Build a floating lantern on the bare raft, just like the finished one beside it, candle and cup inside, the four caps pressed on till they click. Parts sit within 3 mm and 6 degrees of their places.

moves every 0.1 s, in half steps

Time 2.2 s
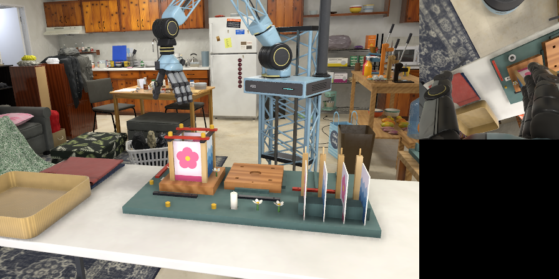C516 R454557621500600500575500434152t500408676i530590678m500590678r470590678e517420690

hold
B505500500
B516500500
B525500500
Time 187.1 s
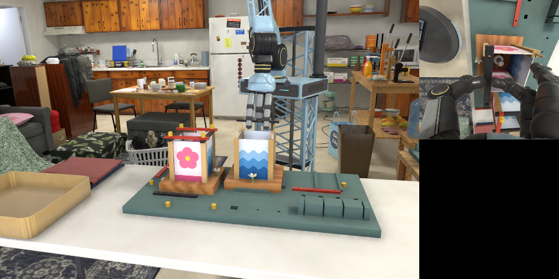C516 R544574571496600493477492403008t500481658i530594676m500512661r470594676e544418651

hold
hold
hold
R500506500
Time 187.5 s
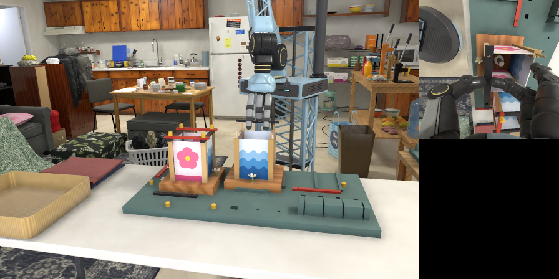C516 R544575571496600493477492403008t500481658i530594676m500512661r470594676e544418651

R500510500500500503500
R500514500
R503512500
R501510502
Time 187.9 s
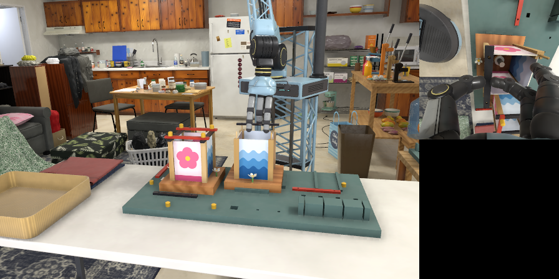C516 R544577571495600493477492403008t500481658i530594676m500512661r470594676e545419649

R498506501
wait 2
R500500500
hold
R500502500
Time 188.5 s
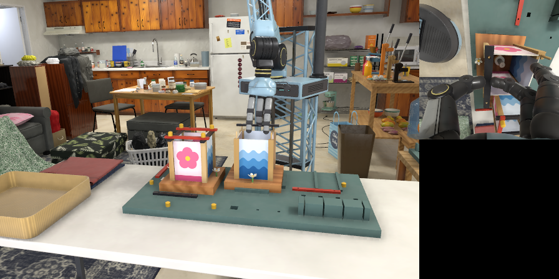C516 R544578571495600493477492403008t500481658i530594676m500512661r470594676e545419648

R498506501
R498512501
R500516500
R502518499
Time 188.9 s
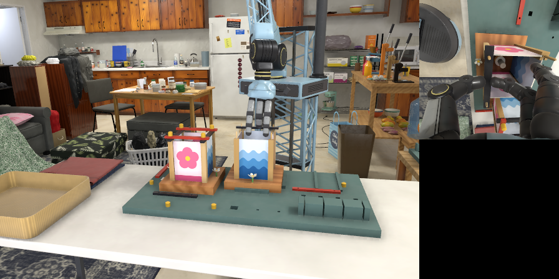C516 R544581571495600493477492403008t500481658i530594676m500512661r470594676e544420647

R503514500
R501508502t500505497m500492496
Rt500502499m500497499
Rt500499500m500500499
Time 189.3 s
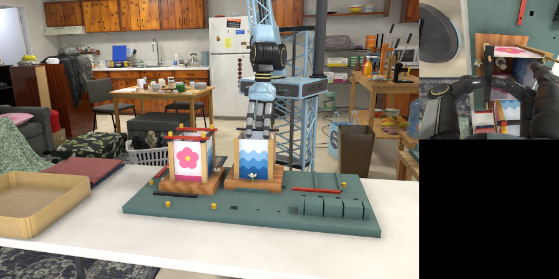C516 R544582571495600493477492403008t500481658i530594676m500513661r470594676e544421645

Rm500501500
Rt500498501
Rt500498500m500502500
Rt500496500i500504498m500505500r500504498
Rt500494500i500512494m500510500r500512494
Rt500493500i500516491m500510500r500516491
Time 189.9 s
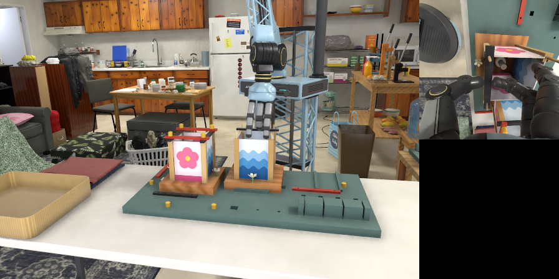C516 R544583571495600493477492403017t500477658i530598674m500518661r470598674e544421645

Rt500495500i500520488m500507500r500520488
Rt500498500
Ri500510494m500501500r500510494
Rt500501500i500507495r500508494
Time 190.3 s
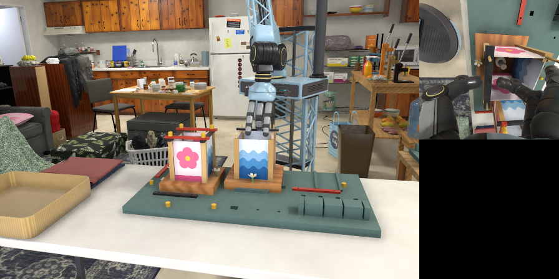C516 R544583571495600493477492403028t500473658i530617663m500524661r470617663e544421645

Ri500506495r500506495
hold
Ri500503497r500505496
hold
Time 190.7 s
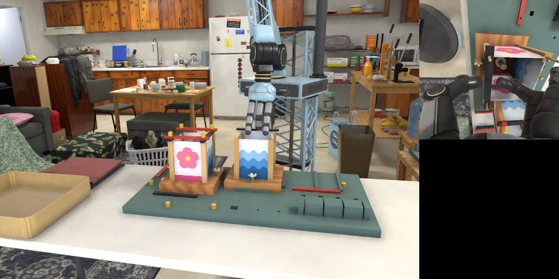C516 R544583571495600493477492403027t500474658i530624658m500525661r470621660e544421645

R499498498t500498500m500501499r500504497
R495484496500504500500t500495500m500505499r500501499
R488468494500508500500t500491500m500508500
R473454483501520502500t500489503m500511503
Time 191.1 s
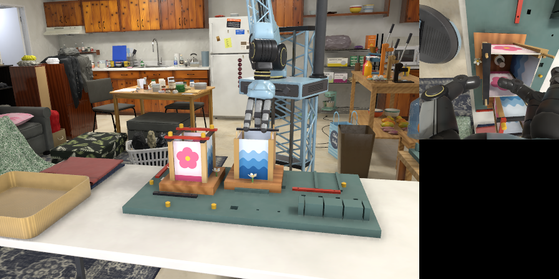C516 R543579570495600493474492404035t500470658i530624657m500528660r470624658e545420647

R454448467500532503500t500488508m500511508
R436452452501544504500t500488512m500512512r500502498
R424458446504554505500t500488515m500507513
R418464441504558505500m500507510
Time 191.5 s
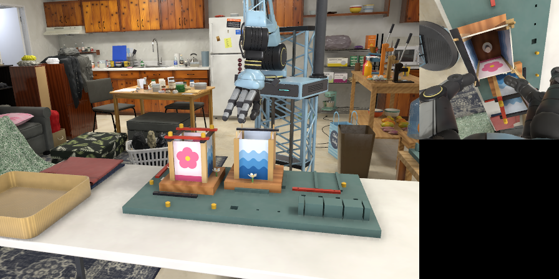C516 R529569561491599497445492417065t500455670i530624657m500543672r470623659e546420646

R414472439502560506500r500503497e488528459
R412480440502560506500t500499502
R411490438504560505500
R413500437504560505500
